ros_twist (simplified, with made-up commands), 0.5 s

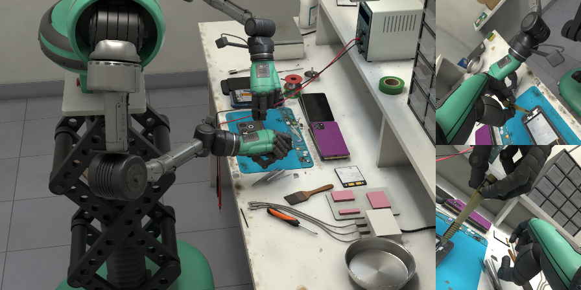R 399 -94 815, 62 1 -79, 79 2 62, 16, tips 17 25 106, 17 68 107, 6 44 74, -10 41 66, -21 39 60. L 354 6 892, 3 -1 -100, 8 100 -1, 4, tips 14 -38 124, 24 -57 125, 5 -57 124, -10 -43 56, -22 -42 51. Base. Camera 75 -1509 1888, 9 81 -58, 99 -12 -1

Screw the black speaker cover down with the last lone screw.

right_twist: {linear: {x: 0.000, y: 0.000, z: 0.000}, angular: {x: 0.00, y: 0.00, z: 0.00}}
right_gripper: {position: 0.016}
right_thumb: {thumb_x: 0.000, thumb_y: 0.000, thumb_z: 0.000}
right_index: {index_x: 0.000, index_y: 0.000, index_z: 0.000}
right_middle: {middle_x: 0.000, middle_y: 0.000, middle_z: 0.000}
right_ring: {ring_x: 0.000, ring_y: 0.000, ring_z: 0.000}
right_little: {little_x: 0.000, little_y: 0.000, little_z: 0.000}
left_twist: {linear: {x: -0.004, y: 0.006, z: 0.002}, angular: {x: -0.08, y: -0.04, z: 0.00}}
left_gripper: {position: 0.000}
left_thumb: {thumb_x: 0.000, thumb_y: 0.000, thumb_z: 0.000}
left_index: {index_x: 0.000, index_y: 0.000, index_z: 0.000}
left_middle: {middle_x: 0.000, middle_y: 0.000, middle_z: 0.000}
left_ring: {ring_x: 0.000, ring_y: 0.000, ring_z: 0.000}
left_little: {little_x: 0.000, little_y: 0.000, little_z: 0.000}
cmd_vel: {linear: {x: 0.000, y: 0.000}, angular: {z: 0.000}}
